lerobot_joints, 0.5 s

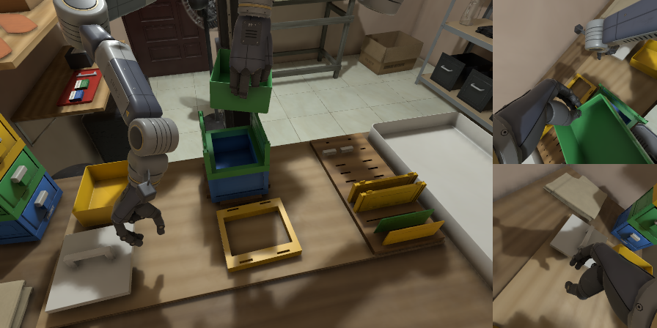R joints 30 80 -114 51 68 -67 122, 630 -327 105, 15 22 -97, 8 -98 -20, 34, tips 15 22 124, 24 71 126, 6 71 126, -10 40 66, -21 39 59. L joints 4 88 -74 81 70 -91 60, 470 -84 342, -30 -2 -95, -92 27 28, 0, tips 14 -41 124, 23 -54 125, 6 -54 125, -10 -43 56, -22 -42 51. Torso joints 704. Base. Camera 980 -164 627, -70 12 -70, 19 98 -2
{"right_j1.pos": 30.5, "right_j2.pos": 79.6, "right_j3.pos": -114.4, "right_j4.pos": 51.0, "right_j5.pos": 68.1, "right_j6.pos": -66.8, "right_j7.pos": 122.5, "right_grip.pos": 35, "right_thumb_x.pos": 14.8, "right_thumb_y.pos": 22.2, "right_thumb_z.pos": 124.0, "right_index_x.pos": 24.1, "right_index_y.pos": 71.1, "right_index_z.pos": 125.7, "right_middle_x.pos": 6.4, "right_middle_y.pos": 71.2, "right_middle_z.pos": 125.8, "right_ring_x.pos": -9.7, "right_ring_y.pos": 40.0, "right_ring_z.pos": 65.6, "right_little_x.pos": -21.4, "right_little_y.pos": 39.0, "right_little_z.pos": 59.4, "left_j1.pos": 4.2, "left_j2.pos": 87.9, "left_j3.pos": -73.7, "left_j4.pos": 81.3, "left_j5.pos": 69.9, "left_j6.pos": -90.8, "left_j7.pos": 60.2, "left_grip.pos": 0, "left_thumb_x.pos": 14.3, "left_thumb_y.pos": -41.0, "left_thumb_z.pos": 124.5, "left_index_x.pos": 23.1, "left_index_y.pos": -54.3, "left_index_z.pos": 125.0, "left_middle_x.pos": 6.2, "left_middle_y.pos": -54.2, "left_middle_z.pos": 125.3, "left_ring_x.pos": -10.0, "left_ring_y.pos": -43.2, "left_ring_z.pos": 55.8, "left_little_x.pos": -21.8, "left_little_y.pos": -41.8, "left_little_z.pos": 51.3, "t1.pos": 704.4, "forward.pos": 0.0, "left.pos": 0.0, "turn_left.pos": 0.0}

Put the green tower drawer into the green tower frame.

{"right_j1.pos": 30.5, "right_j2.pos": 79.7, "right_j3.pos": -114.4, "right_j4.pos": 51.2, "right_j5.pos": 68.1, "right_j6.pos": -66.9, "right_j7.pos": 122.5, "right_grip.pos": 36, "right_thumb_x.pos": 14.7, "right_thumb_y.pos": 22.2, "right_thumb_z.pos": 123.9, "right_index_x.pos": 24.1, "right_index_y.pos": 70.8, "right_index_z.pos": 125.7, "right_middle_x.pos": 6.2, "right_middle_y.pos": 70.9, "right_middle_z.pos": 125.7, "right_ring_x.pos": -9.7, "right_ring_y.pos": 40.0, "right_ring_z.pos": 65.6, "right_little_x.pos": -21.7, "right_little_y.pos": 39.3, "right_little_z.pos": 58.9, "left_j1.pos": 0.2, "left_j2.pos": 83.7, "left_j3.pos": -77.8, "left_j4.pos": 79.3, "left_j5.pos": 62.9, "left_j6.pos": -90.3, "left_j7.pos": 76.7, "left_grip.pos": 0, "left_thumb_x.pos": 15.3, "left_thumb_y.pos": -63.9, "left_thumb_z.pos": 114.5, "left_index_x.pos": 21.4, "left_index_y.pos": -44.6, "left_index_z.pos": 121.1, "left_middle_x.pos": 5.3, "left_middle_y.pos": -42.9, "left_middle_z.pos": 119.4, "left_ring_x.pos": -10.3, "left_ring_y.pos": -42.7, "left_ring_z.pos": 55.9, "left_little_x.pos": -21.4, "left_little_y.pos": -41.4, "left_little_z.pos": 51.7, "t1.pos": 703.5, "forward.pos": 0.0, "left.pos": 0.1, "turn_left.pos": 0.0}
